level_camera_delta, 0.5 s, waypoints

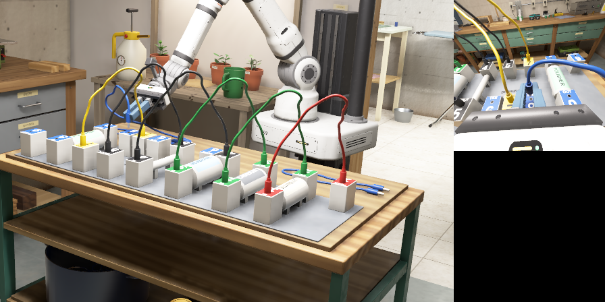R -246 432 1808, -49 41 -77, -84 1 54, 13. Base. Camera 1424, 2 28 96, 100 -6 0

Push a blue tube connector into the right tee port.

R500503501501500500487 B500500500
